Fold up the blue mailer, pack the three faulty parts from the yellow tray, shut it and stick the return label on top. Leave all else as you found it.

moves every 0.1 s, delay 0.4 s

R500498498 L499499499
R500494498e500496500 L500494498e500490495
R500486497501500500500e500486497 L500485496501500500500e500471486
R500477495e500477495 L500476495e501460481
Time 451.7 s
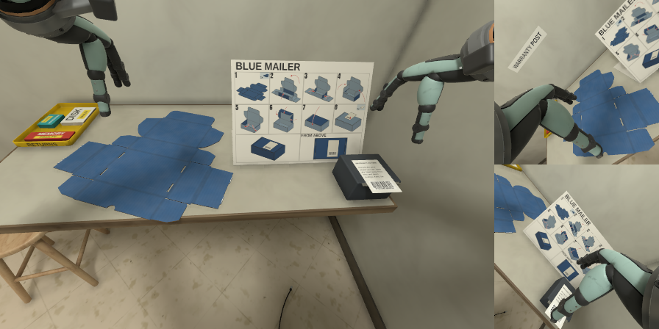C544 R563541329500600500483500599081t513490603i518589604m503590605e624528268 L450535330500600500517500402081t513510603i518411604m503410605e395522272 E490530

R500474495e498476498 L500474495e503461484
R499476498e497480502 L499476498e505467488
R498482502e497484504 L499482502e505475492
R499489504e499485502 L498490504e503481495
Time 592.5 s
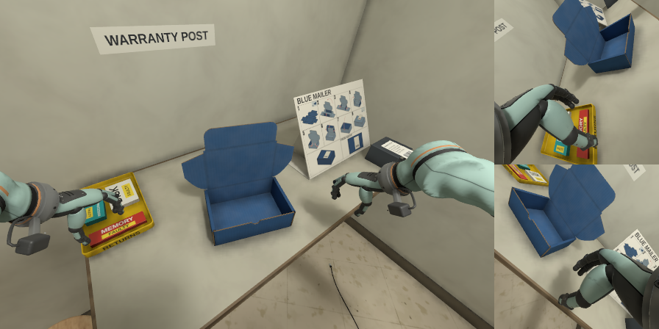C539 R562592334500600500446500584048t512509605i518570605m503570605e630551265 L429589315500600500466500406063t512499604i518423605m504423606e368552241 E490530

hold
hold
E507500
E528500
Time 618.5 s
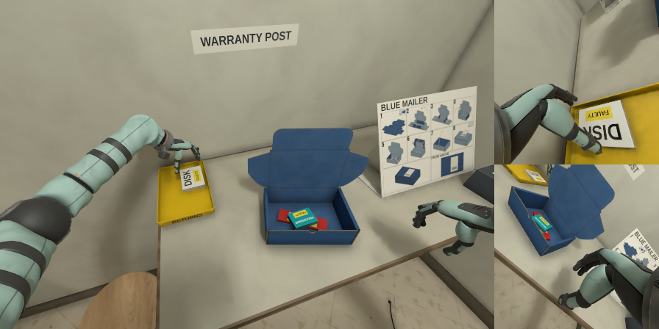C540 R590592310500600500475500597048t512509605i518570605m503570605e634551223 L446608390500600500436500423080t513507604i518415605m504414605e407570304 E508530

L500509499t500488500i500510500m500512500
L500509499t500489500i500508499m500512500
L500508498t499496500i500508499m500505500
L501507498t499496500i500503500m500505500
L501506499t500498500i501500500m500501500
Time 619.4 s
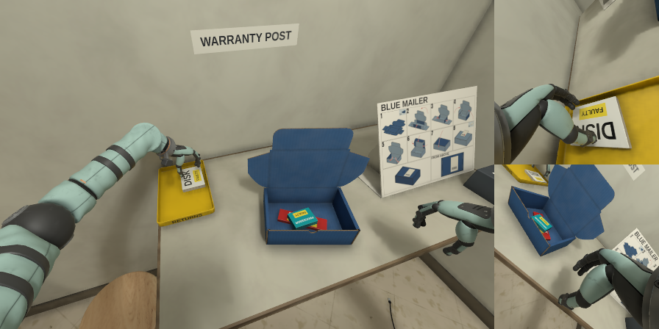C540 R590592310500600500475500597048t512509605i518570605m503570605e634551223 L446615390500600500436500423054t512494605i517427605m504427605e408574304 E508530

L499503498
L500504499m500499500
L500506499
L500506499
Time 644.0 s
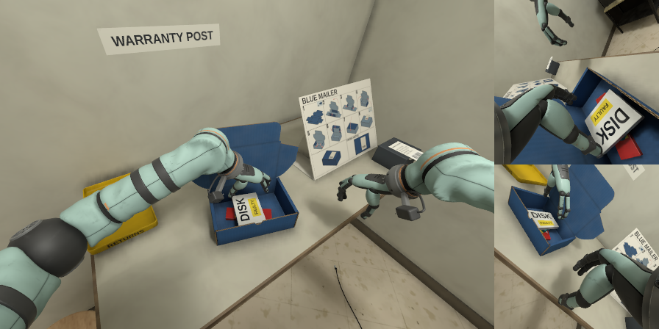C539 R552592339500600500439500579048t512509605i518570605m503570605e626551277 L489599348491597522408500462081t513510603i518411604m503411605e418574284 E484530

hold
hold
hold
hold
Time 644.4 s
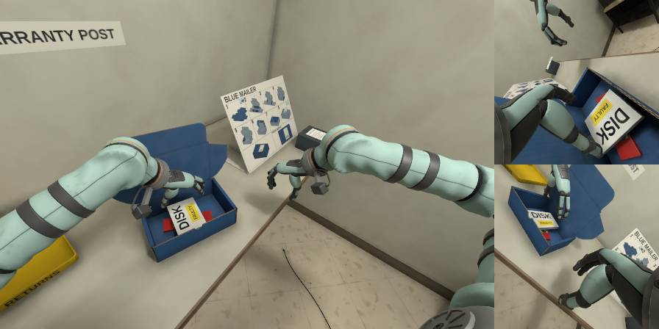C538 R528592348500600500423500564048t512509605i518570605m503570605e613551302 L464600343486597520418500443081t513510603i518411604m503411605e409574265 E472530

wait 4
R499497499501498500500t500501500i500499500 L498497498t500498501i500502501
R492491505504488499500t500503500i500498500m500499500 L489488493501502502500t500489501i500508501m500506500
R484484511507477499500t501511499i500493500m500497500 L478478487502504503500t500484501i500514501m500512500
R480482513509472499500t500503500i500498500m500499500 L474475485502505503500i500511500
R480482514509471498500t501510499i500493500m500496500 L473475485502505504500t500489500m500511500
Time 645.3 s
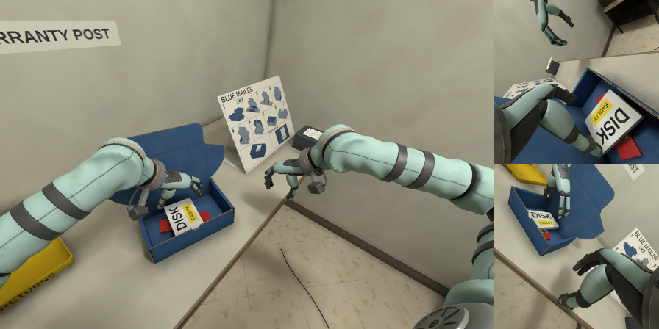C538 R527592348500600501421499561048t512509605i518569605m503570605e613552303 L463599343486597520418499443081t513510603i518412605m503411605e409574265 E472530

R481482514509472498500t500496500i500502500m500499500 L474474485502505504500t500495500i500505499m500512500
R482481514509472499500e473517522 L474474485502506504500t500494500i500504500m500510500
R482481513509472499500m500501500 L474474485502506504500i500505500m500505500
R482482514510471499500 L474474485502505503500i500505500m500503500
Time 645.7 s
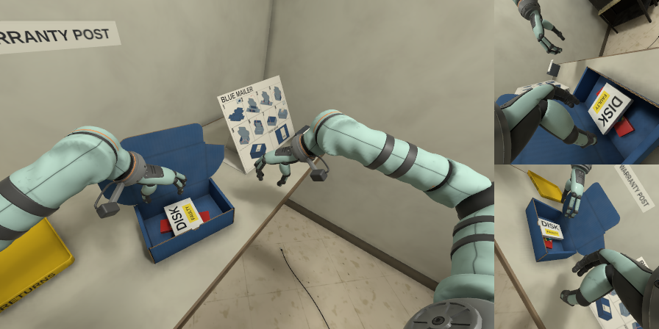C538 R519584355500599514403496523036t513517604i517564605m503567605e606558311 L452588337482595525414497450056t513493604i518425605m503424606e400569260 E472530

R482482514510472499500 L474474485502505503500t500498500i500501500
R481482514509472498500 L475475486501505504500t501489499i500506500m500505499
R482482514509472498500 L477478490501506505500t500498500i500502500m500502500
R482482514510472498500 L481482496501508505500t500501500i500501500m500499500
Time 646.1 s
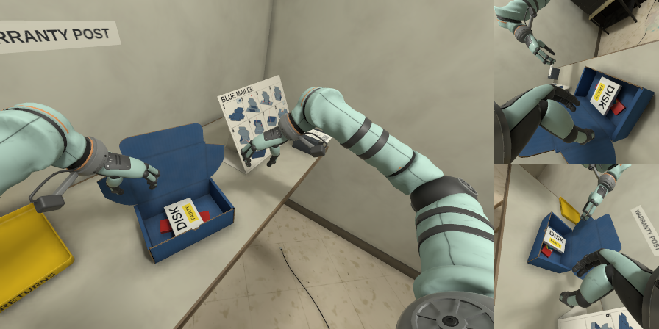C538 R512578362493597525401497484042t513512604i518567605m503567605e593563320 L442579332479593530410494456046t513489604i518430605m503431606e392563254 E472530

R479485514510472498500 L487488503500511506500m500498500
R476489513509473497500 L492494510499513507500
R471495511510473495500 L497500518498515508500t500502500
R466502509511474494500 L501505523498516508500
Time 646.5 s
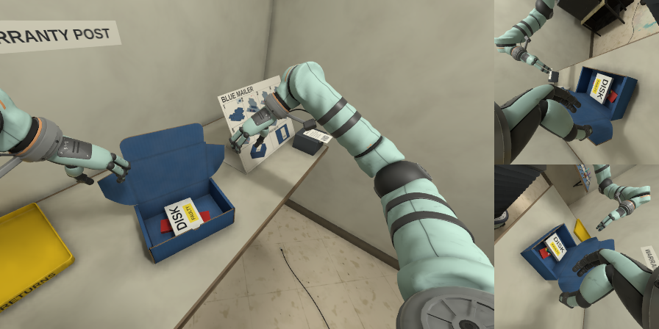C538 R503570369483593532418505444043t513512604i518567605m503567605e578560329 L432569328476591534407489465038t513485604i518434605m503434605e388556251 E472530

R466510507510477493500 L504510523498515508500
R470515504509481494500 L504512519499513507500
R482510501506489496500 L503507510500507504500
L502502502500502502500
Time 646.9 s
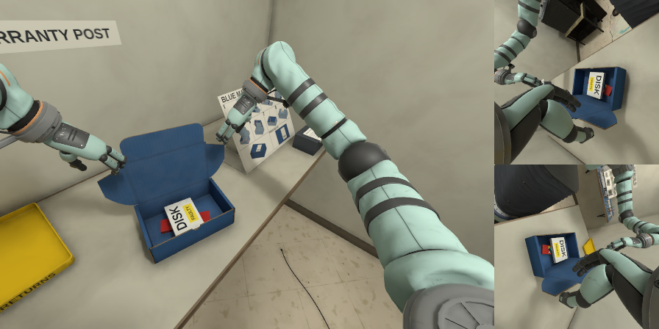C538 R488569375474589537453521414043t513512604i518567605m503567605e557555334 L430570337474589537403476490043t513488604i518433605m503433605e394553258 E472530

R500499497
hold
hold
hold
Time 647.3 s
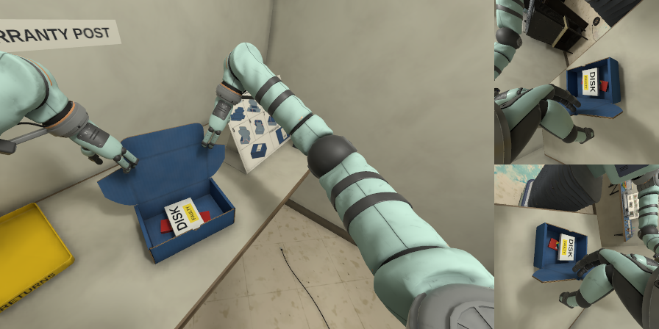C539 R482573376473588539467529410043t513512604i518567605m503567605e546554334 L431573342473588539404471500043t513488604i518433605m503433605e400553263 E472530

R500499500
R500499500 L500499499
R500498499
hold
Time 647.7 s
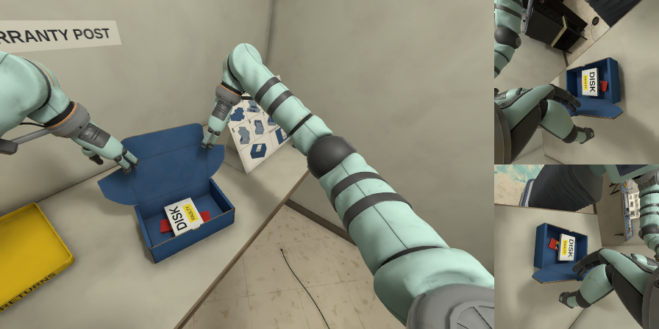C538 R482574376473588539467529410043t513512604i518567605m503567605e546554334 L431574342473588539404470500043t513488604i518433605m503433605e400553263 E472530

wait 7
Re493505499
Re488511498
Re484513497
Re483512496
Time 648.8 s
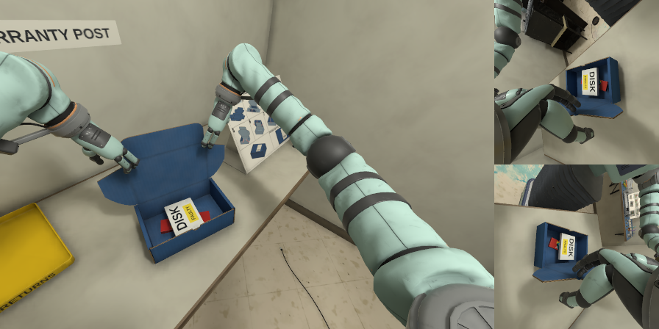C538 R482574377473588539466529410043t513512604i518567605m503567605e546554334 L431574342473588539404470500043t513488604i518433605m503433605e400553263 E472530

Re483511496
hold
hold
hold
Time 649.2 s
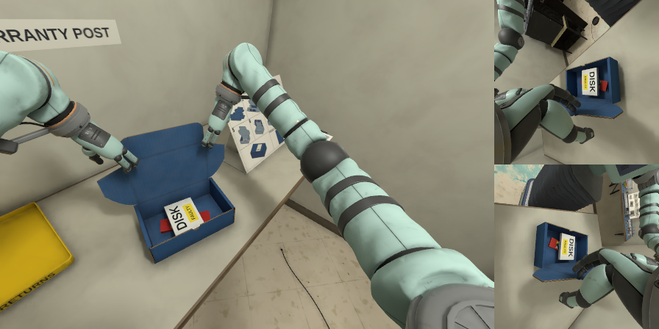C538 R482573377473588539466529410043t513512604i518567605m503567605e541559333 L431573342473588539404470500043t513488604i518433605m503433605e400553263 E472530

R500509498500502501500 L500509499501498499500
R499519498499504502500 L499519499501496498500
R498520498497508503500 L500520499502493496500
R499516497496511505500 L501517498503490495500
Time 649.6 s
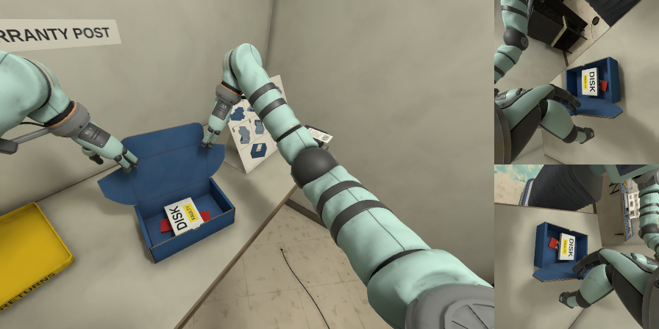C538 R482573377473588539466529410043t513512604i518567605m503567605e539561332 L431573342473588539404471500043t513488604i518433605m503433605e400553263 E472530

R502510494496513506500 L503510495504487494500e495520491
R504504492496515507500 L505503493505485493500
R504500492496516507500 L506500493505484493500
R503499493495516507500 L505499495505484493500
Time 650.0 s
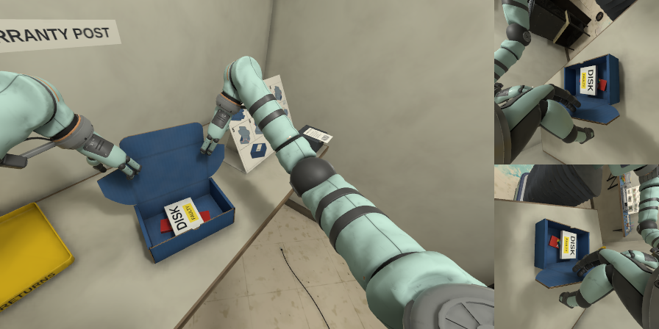C539 R481581376473588538457525413043t513512604i518567605m503567605e541570331 L431581342473588538404475491043t513488604i518433605m503433605e398561260 E472530

R501498494495516507500 L504499497505484493500
R500498495495516507500t502501501 L503499498505484493500t503498500
R500499495495516508500t503501501 L504499498505484493500
R499499495495516508500t504502501m499499500 L505499498505484493500t505498501
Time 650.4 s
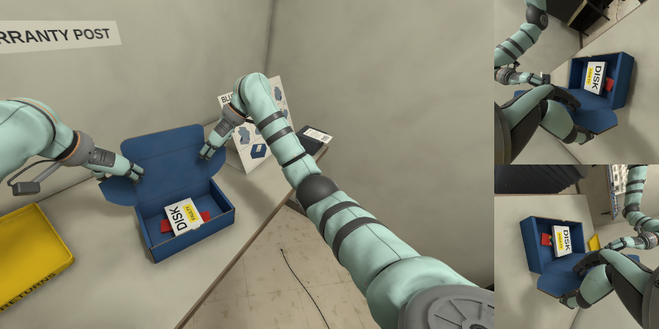C538 R482584374473588539434513426044t511511604i518567605m504568605e546579329 L433583340473588539407487464044t511490604i518433605m504432605e394567256 E472530

R499499493495515507500t505502500 L506499498505485493500t505498501m498500501
R499500491496513506500 L508500498505486494500
R497501487497509504500t505503500 L512501498503491496500t505497500
R495503483t505503500m499501501 L517503499502496498500m498498500
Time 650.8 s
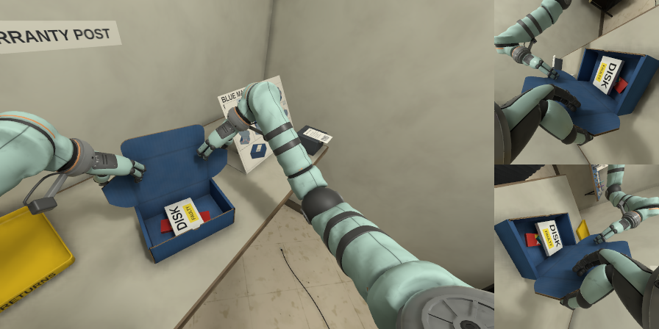C538 R482583372473588539419501441045t510510605i518567605m504567605e550586326 L435583340473588538416498445044t510490604i518433605m504433605e393570253 E472530

R491504482500498500500m500501500 L520504502500502500500t504495500m499498500
R487504481502494498500t503505500 L522504504498506503500m500499500
R485503483503492496500 L520503507498508504500t502494500m501500500
R486502487502492497500t501506500 L517502508498508503500
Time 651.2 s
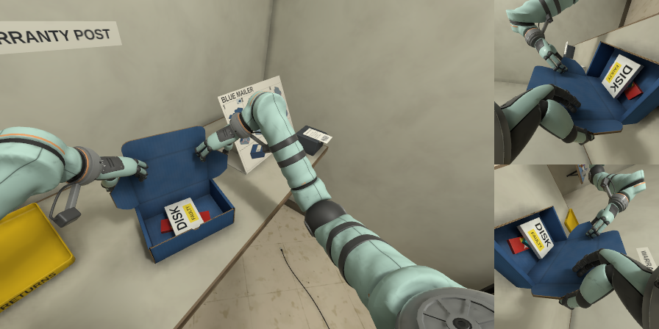C538 R481584367473588539411492456045t513509604i518567605m503567605e552591323 L440584339473588539427508432045t514491605i518433605m503433606e394573253 E472530

R490501492501494498500 L510501505499505502500t501493500
R496499497500498500500t500507500 L503499501
R507494504499503502500 L493494494501497498500t500494500
R516489510498507503500t499506500 L484489488502494497500t499494499
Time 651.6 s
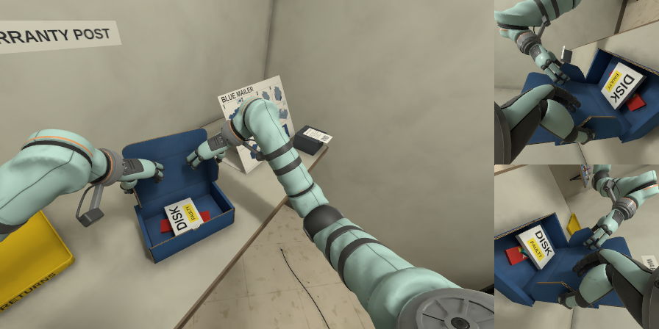C538 R476586361474588539414497449046t515509605i518567605m503567605e549592322 L447586341473588539422503438045t515491605i518433605m503433606e399572258 E472530

R516483515497509504500 L479483489503491496500
R514478518496511504500e501491505 L477478492503488494500t498497499
R517473518493514502500t499501500 L476471490500485492500t498499500
R521470515490515500500t499498500 L477466486497483489500t498502500
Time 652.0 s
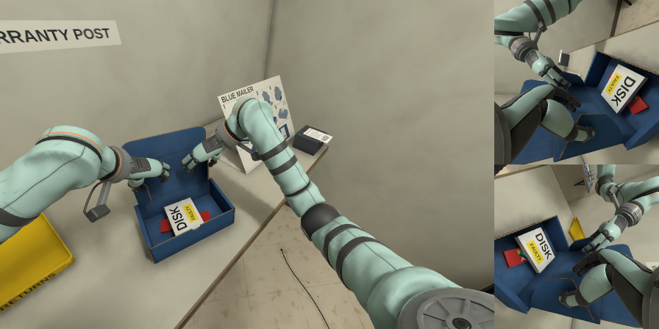C538 R477585361473588539414496449042t515513605i518567605m503567605e552591323 L447585341473588539422504437042t515487605i518433605m503433606e397571256 E472530

R521473513488515498500t499496500 L485465490499480488500t499504501
R517479512487514497500 L495467497502477489500t500504500e500485505
R512488511487513495500 L507471508506475490500t500503500
R508496511487512492500 L515474517509472491500
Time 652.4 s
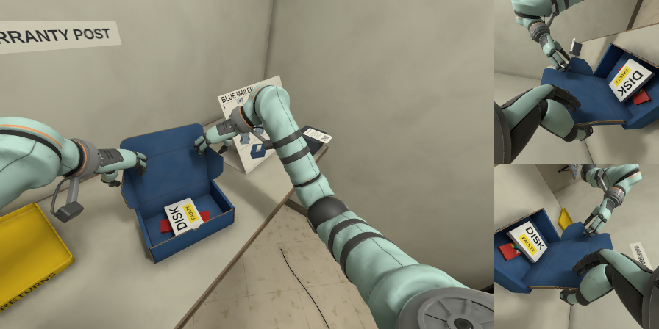C538 R486574370477591534406488469040t514515605i518567605m503567605e555583327 L435573335477591533440513421039t513484604i518433605m503433606e390566251 E472530

R506501511487511491500 L520476522510470492500
R505503510487511491500 L523478523511470492500
R504504510487511490500 L526484525510470491500
R503504510487511490500 L528490528509470490500
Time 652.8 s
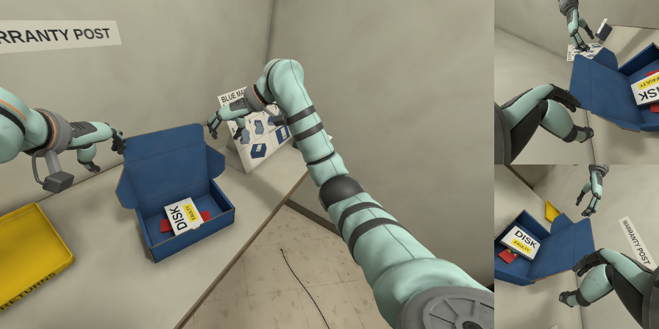C538 R492568375491598517401492492043t513512605i518567605m503567605e558572331 L437560339479592532477527407043t513488604i518433605m503433606e394558257 E472530

R503504509487511491500 L530497530508470489500
R503504509487511491500 L530501529506472489500
R503504510487511490500 L520502517504482493500
R503503509488510491500
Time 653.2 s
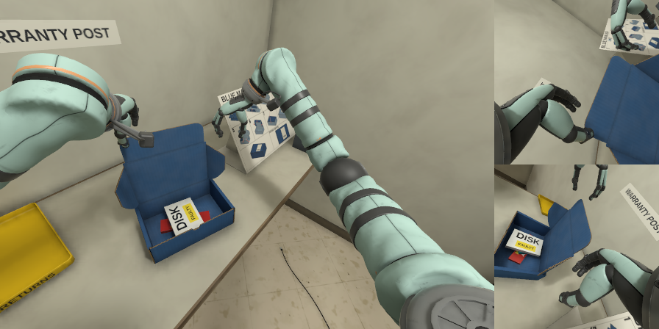C538 R494571380507600496401507509043t513512605i518567605m503567605e554562333 L448553351476591534525540412043t513488604i518433605m503433606e411552271 E472530

R500501503493506494500
L498499497
hold
hold
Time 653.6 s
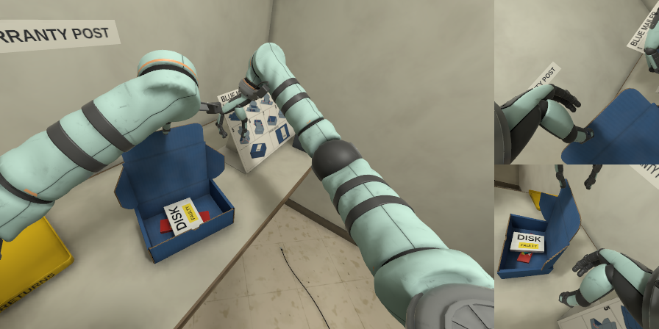C539 R496573383517596476405522520043t513512605i518567605m503567605e544552333 L456553359477592533552540425043t513488604i518433605m503433606e428550277 E472530

hold
hold
R499497496
R499497495 L498498497
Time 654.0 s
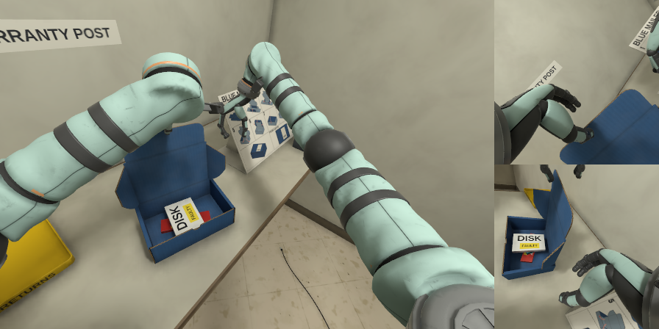C538 R496574385519594472406526523043t513512605i518567605m503567605e544551334 L456554359477591533552541425043t513488604i518433605m503433606e429550278 E472530

hold
hold
hold
L501502497t500495500i500505500m500506500
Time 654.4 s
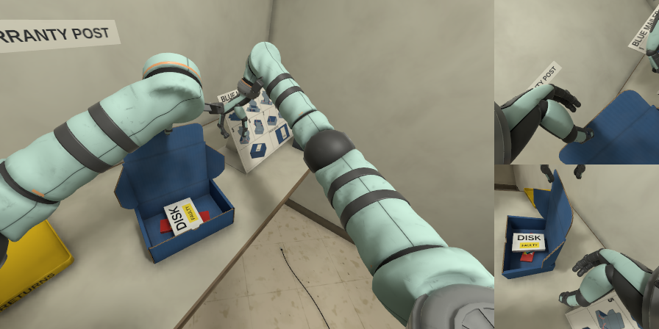C539 R496573384519594472406526523043t513512605i518567605m503567605e544551334 L456554359477591533552541425043t513488604i518433605m503433606e428551277 E472530

L501506495
L500508496t500495500i500505500
L500507498t500496500i500506500m500506500
L500507498t500496500i500506500m500506500
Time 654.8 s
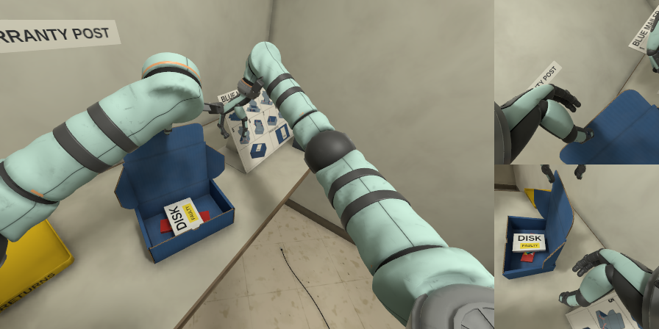C539 R496573384519594472406526523043t513512605i518567605m503567605e544551334 L456554359477591533552541425042t513488604i518433606m503434606e428551277 E472530

L500508498t500496500i500506500m500506500
L499507498t500496500i500506500m500506500
L499506498t500496500i500506500m500506500
L500505498t500496500i500506500m500506500
